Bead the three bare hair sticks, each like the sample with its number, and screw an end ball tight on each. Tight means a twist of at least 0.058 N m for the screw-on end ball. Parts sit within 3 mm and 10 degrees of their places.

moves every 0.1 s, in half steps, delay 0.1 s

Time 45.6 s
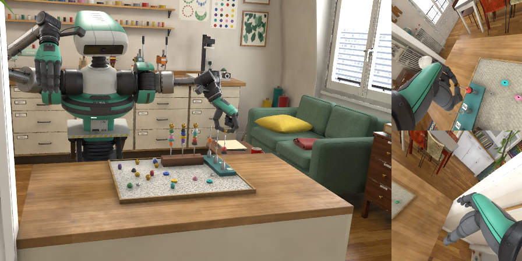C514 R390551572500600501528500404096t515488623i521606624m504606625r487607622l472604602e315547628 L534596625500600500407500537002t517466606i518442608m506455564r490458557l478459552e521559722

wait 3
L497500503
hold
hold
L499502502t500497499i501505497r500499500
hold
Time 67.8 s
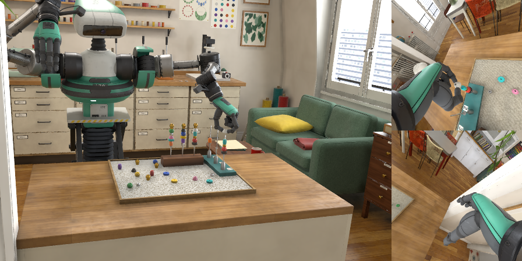C514 R390534572500600501528501404096t515488623i521606624m504606625r487607622l472604602e317530632 L534596624500600499412500548005t517468606i518439608m507456567r490458560l479459554e519539726

L502502506499502498500
L502506506
L502514506
L500520506502500499500
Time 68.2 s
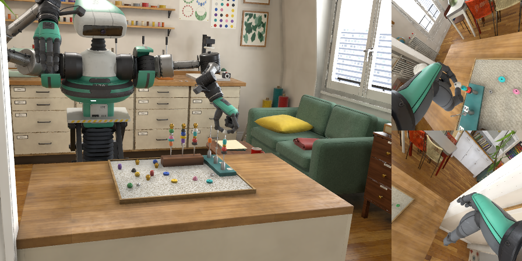C514 R390534572500600501528501404096t515488623i521606624m504606625r487607622l472604602e317530632 L535596624501600499413501549005t518468606i518439608m507456568r490459560l479459554e519540726

L499520504
L499518502
L499516502
L499512504l500500501
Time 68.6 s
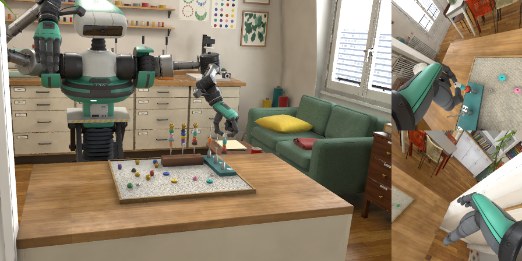C514 R390534572500600501528501404096t515488623i521606624m504606625r487607622l472604602e317530632 L535600624501600500413501549005t518468606i518439608m507456568r490459560l479459554e519540726

L499508504t500499500i500501500l500500501
L499506504t500501500i500499500l500500499
Lt500502500i500498500l500500499
Lt500503500i500497500
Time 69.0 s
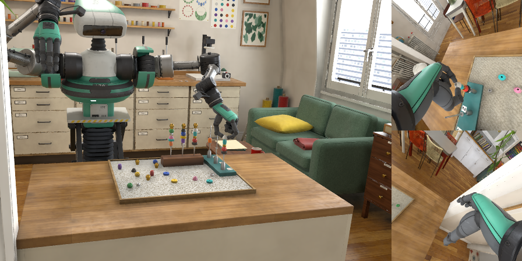C514 R390534572500600501528501404096t515488623i521606624m504606625r487607622l472604602e317530632 L535602624501600500413501549006t518468607i518439608m507456568r490459560l478459554e519541725

Lt500504500i500495500m500500502r500500502l500500502
Lm500500504
Li499498500m500500505l500500503
Lr500500502
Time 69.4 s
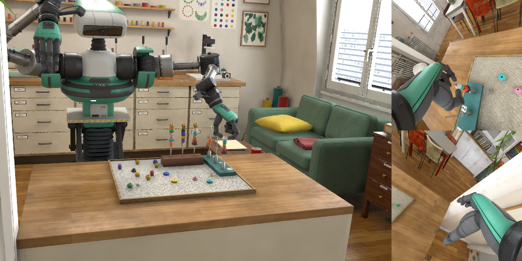C514 R390534572500600501528501404096t515488623i521606624m504606625r487607622l472604602e317530632 L535602624501600500413501549012t518473606i518434608m507456571r490459562l478459556e519541725

Lm500500502r500500502
L499500504m500500501r500500502l500500501
Lr500500502l500500501
Lm500500501
hold
Lr500501501l501501501
hold
L497494505t499501500i500498500
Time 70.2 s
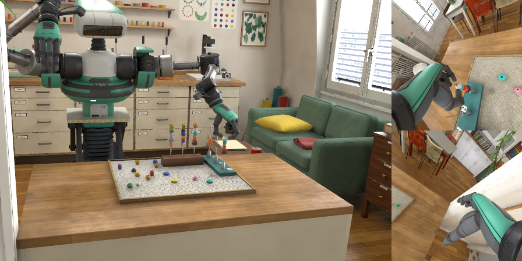C514 R390534572500600501528501404096t515488623i521606624m504606625r487607622l472604602e317530632 L535601624501600500413501549013t518473606i517434608m507457574r490459566l478460558e519541725

L497480503502502499500l500501501
L490474492507510496500
L478478481516522489500
L464500468526536480500t500499500i500502499
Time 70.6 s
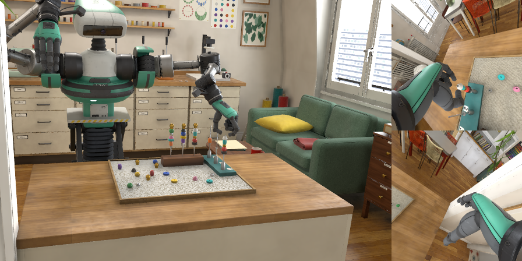C514 R390534572500600501528501404096t515488623i521606624m504606625r487607622l472604602e317530632 L534598623503600503415501553014t517474606i517432608m507457574r490460566l478461559e519540725

L455526458530544475500t501496499i501505498m500500498r500500498l501500498
L456560460528542474500t500499499i500501499m499500500r500499500l501500500
L468592474521532480500t500497499i500502499m500500499r500500499l501500499
L480610489511520487500t500500501i500500501m500500501r500500501l500500501
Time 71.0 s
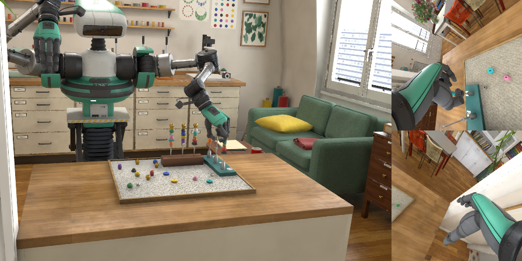C514 R389534572500600501528501404096t515488623i521606624m504606625r487607622l472604602e317530632 L526605616522596519433500574011t517471606i518435607m506457573r490460565l479461559e517537712

L491612498t500500501i500502500e488554449
L499594502t500499499i500503499m500500497r500500498l500499498e488550458
L502568506t500501500i500500501m500500501r500500501l500500501
L499536504498500501500i500499501r500500501l500500501
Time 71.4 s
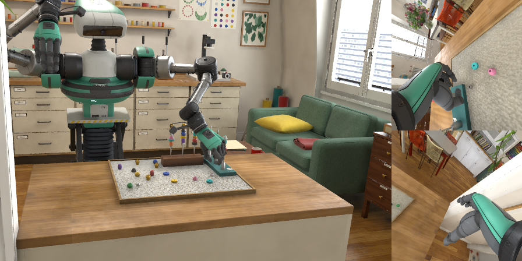C514 R390534572500600501528501404096t515488623i521606624m504606625r487607622l472604602e317530632 L525625614527594521437500578009t517470606i518437607m506457572r490460565l479461558e515544704

L500518506t500501501m500500502
L499506504
hold
hold
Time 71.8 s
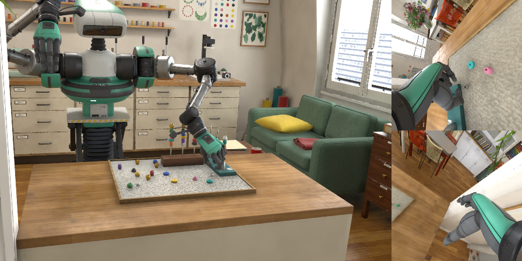C514 R389534572500600501528501404096t515488623i521606624m504606625r487607622l472604602e317530632 L525628614527594521437501578010t517471607i518435608m506457574r490460566l479461560e515546703

hold
L498514507
L494528510502500499500
L496538509
L498538507t500497500i500503500
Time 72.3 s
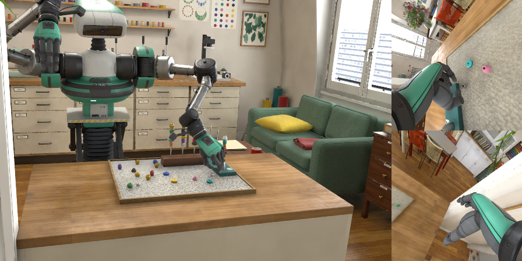C514 R390534572500600501528501404096t515488623i521606624m504606625r487607622l472604602e317530632 L525631615527594521437500578010t517471607i518435608m506457574r490460566l479461560e514547703

L500532506t500495500i500505500
L499520504i500505500
L499510504i501505500
Lt500498500i500505500
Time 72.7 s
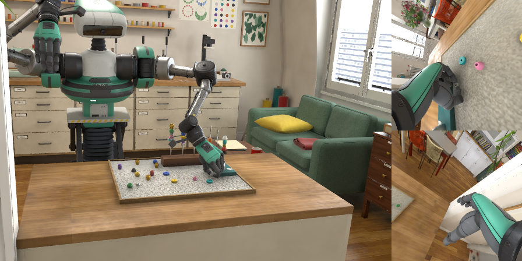C514 R390534572500600501528501404096t515488623i521606624m504606625r487607622l472604602e317530632 L525637615527594521437500578005t517467607i518439608m506457574r490460566l479461560e514550701

hold
Lt501501499i500501500r500500499
Lt501499498i501502499m500500497r500500497l501500497
hold
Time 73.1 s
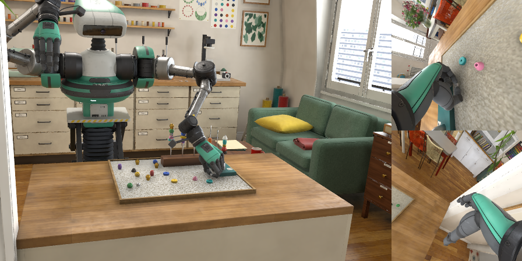C514 R389534572500600501528501404096t515488623i521606624m504606625r487607622l472604602e317530632 L525637615527594521437501578003t517467607i518441608m506457574r490460566l479461560e514550701

Lt500497498i500503499m500500497r500500497
L497498505t500497499m500500497r500500497l500500497
L497482505m500500497r500500497
L495468497i500504500m500500497r500500497e490486480
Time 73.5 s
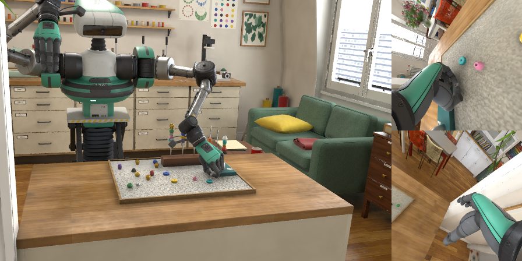C514 R389534572500600501528501404096t515488623i521606624m504606625r487607622l472604602e317530632 L524637615527594521437500578002t518466605i518442607m507457570r490460563l479461556e514550701

L488462487t500499500i500503500m500500497l500499498
L471472469i500502499m500499498r500499499l500499499
L452488445m500499500
L436498424m500500501
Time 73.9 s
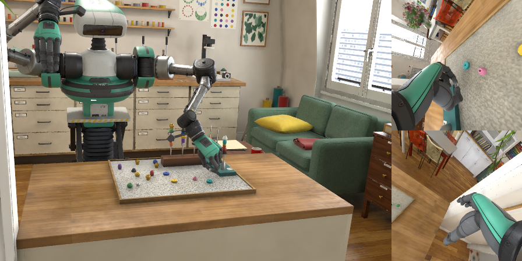C514 R390534572500600501528501404096t515488623i521606624m504606625r487607622l472604602e317530632 L522630612527594521437500578002t518466606i518442608m507456567r490460560l479460554e513547699

L428502412l500500501
L432504417e423522401
L442510433
L459516455
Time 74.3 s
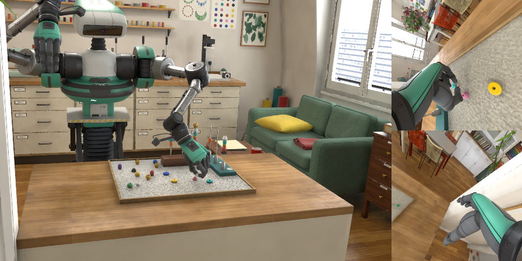C514 R390534572500600501528501404096t515488623i521606624m504606625r487607622l472604602e317530632 L509631595526594522437499578002t518466606i518442607m507456568r490459560l478460554e502549683

L478526479t500498499i500503499
L493526496
L499522504
L499512504
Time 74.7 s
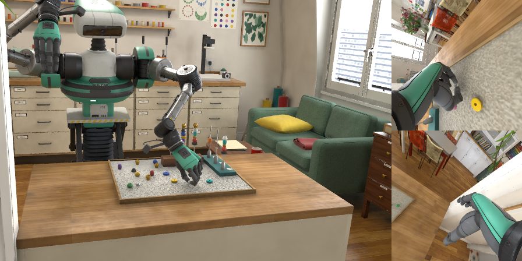C514 R389534572500600501528501404096t515488623i521606624m504606625r487607622l472604602e317530632 L503635588526594522437499578002t517466606i518442608m507456568r490459560l478460555e496553676

L499508504
Lt500499500i500501500
Lt501500500i500500501
Lt500501500i500499500
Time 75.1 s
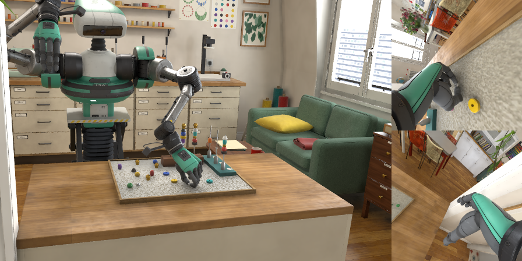C514 R390534572500600501528501404096t515488623i521606624m504606625r487607622l472604602e317530632 L503637588527594522437500578002t517466606i518442608m507456568r490459560l478460555e495553676

Lt500502500i500498500
Lt500503501i500497500
Lt500504501i500496500
Lt500505500i499493500m500500503r500500502l500500502
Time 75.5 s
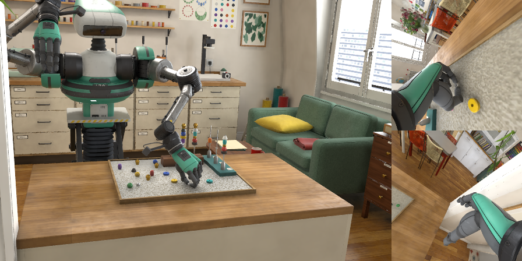C514 R390534572500600501528501404096t515488623i521606624m504606625r487607622l472604602e317530632 L503637588527594521437500578005t518468606i518441607m507456568r490459560l478460555e495553676

Lt500505500i499493501m500500504r500501504l501501503
Lt500504500i499494501m500500505r500501504l501501504
Lt500501500i499496501m500500504r500500504
Lt500498500r500500502
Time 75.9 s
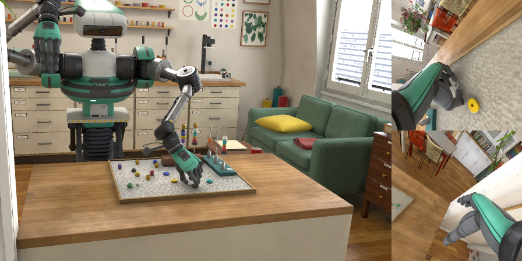C514 R390534572500600501528501404096t515488623i521606624m504606625r487607622l472604602e317530632 L503637588527594521437500578013t517473607i518435607m507456571r490460563l479461558e495554676

Lr500500502l500500501
Li499499501
Li499500501
hold
L499500504t500504500i499496501
L502492506497500503500
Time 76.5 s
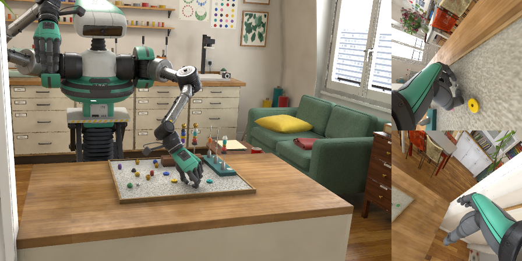C514 R389534572500600501528501404096t515488623i521606624m504606625r487607622l472604602e317530632 L503637588527594521437500578012t518471607i517433608m507456574r491460566l479461559e495553676

L502478506494500508500i499495501
L504464507486500516500i500499500
L504456507480500524500t500497500i501504499
L504468507477500529500t500498500i501503499e530494533
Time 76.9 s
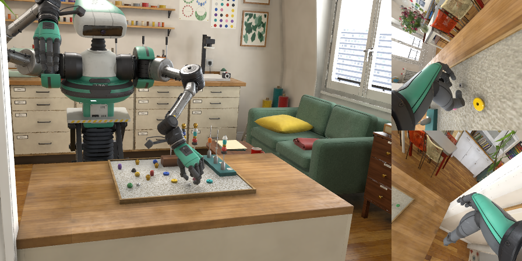C514 R390534572500600501528501404096t515488623i521606624m504606625r487607622l472604602e317530632 L503632588519597515437501578018t517475607i517429608m507456574r491460566l479461559e499552679

L504484507479500529500t500496499i501504498m500500498r500499498l500500498e522502527
L504496507483500521500t500498500i500503500m500500501r499500500l500500501
L502500506490500515500t500500499i500502499m499500500l500500499
L497504505494502508500t500501500i500501501m500500501r500500501l500500501
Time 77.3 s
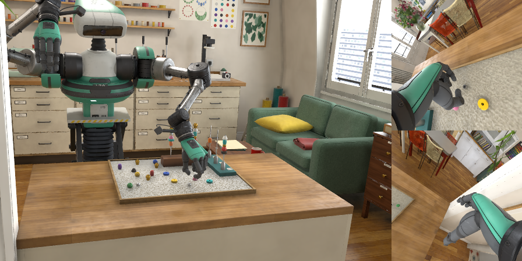C514 R390534572500600501528501404096t515488623i521606624m504606625r487607622l472604602e317530632 L504628588503600501437501578011t517472606i518434607m507457573r490460565l479461559e507550688

L499504504i500501500
L499502504500500500500t500498500i500503500m500500498r500500498l500500499
L499502504t500500501i500501500m500500501r499500500l501500500
Lt500497499i500502499m500500499r500500499l500500499
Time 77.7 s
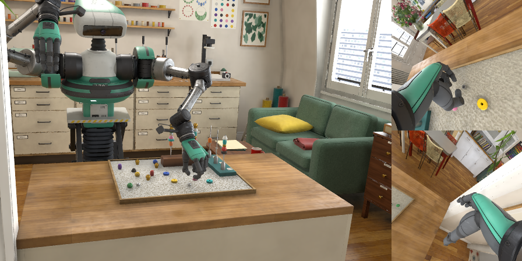C514 R390534572500600501528501404096t515488623i521606624m504606625r487607622l472604602e317530632 L504629588500600500438500578011t517472606i518436607m506457573r490460565l478461559e508550690

Lt500499500i500499500m500500502r500500501l500500501
Lm500500501l500500501
L497508503t500501501i500499501
L490520503
L488532501
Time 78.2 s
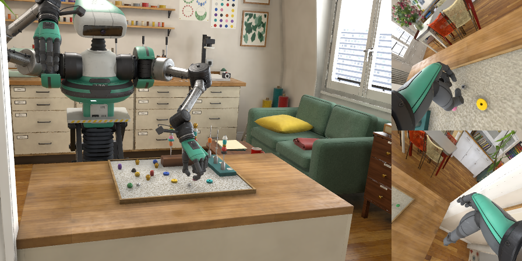C514 R390534572500600501528501404096t515488623i521606624m504606625r487607622l472604602e317530632 L503630588500600500438500578010t517471606i518435608m506457574r490460566l478461560e507551689

L492538502
L497534503t500495500i500505500
L499526504
L499516504i500505500
